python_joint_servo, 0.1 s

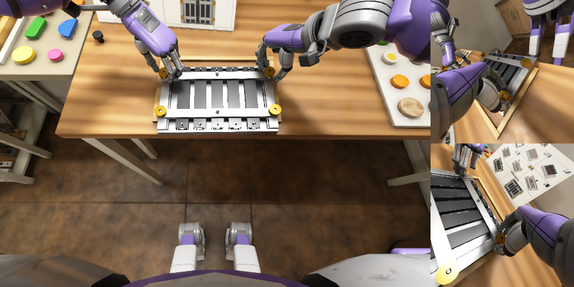R joints 117 56 -113 119 56 -41 44, 475 -136 49, -1 -1 -100, 82 57 -1, 33, tips 15 22 124, 24 71 125, 6 71 125, -10 41 64. L joints 109 40 -102 82 128 -71 -89, 472 127 49, -1 0 -100, 50 87 0, 33, tips 15 -23 124, 24 -70 125, 6 -71 125, -10 -40 65. Torso joints 455. Base. Head 0 69. Camera 132 0 434, 36 0 -93, 0 -100 0
right.servo_j([2.040, 0.983, -1.979, 2.078, 0.973, -0.722, 0.763])
right.gripper.move(0.033)
right.move_thumb(0.015, 0.022, 0.124)
right.move_index(0.024, 0.071, 0.125)
right.move_middle(0.006, 0.071, 0.125)
right.move_ring(-0.010, 0.041, 0.064)
left.servo_j([1.909, 0.705, -1.780, 1.430, 2.226, -1.247, -1.558])
left.gripper.move(0.033)
left.move_thumb(0.015, -0.023, 0.124)
left.move_index(0.024, -0.070, 0.125)
left.move_middle(0.006, -0.071, 0.125)
left.move_ring(-0.010, -0.040, 0.065)
torso.move(0.455)
base.move(0.000, 0.000, 0.000)
head.move(-0.001, 1.200)

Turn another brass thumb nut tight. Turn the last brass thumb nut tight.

right.servo_j([2.129, 0.972, -2.082, 1.984, 1.349, -0.550, 0.226])
right.gripper.move(0.034)
right.move_middle(0.006, 0.072, 0.125)
right.move_ring(-0.010, 0.041, 0.065)
left.servo_j([1.924, 0.802, -1.794, 1.570, 2.176, -1.049, -1.305])
left.move_thumb(0.016, -0.022, 0.124)
left.move_index(0.024, -0.071, 0.125)
left.move_middle(0.007, -0.071, 0.125)
